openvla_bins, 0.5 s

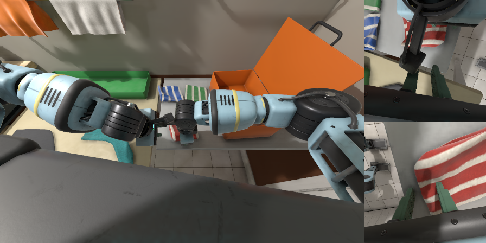R 13 77 558, 1 47 88, -11 -88 47, 41. L -92 35 475, 19 16 97, 2 99 -17, 23. Base. Head 9 57. Camera 1307, 0 -54 -84

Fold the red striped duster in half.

128 128 130 128 128 128 73 128 128 128 128 128 128 54 128 128 128 128 128
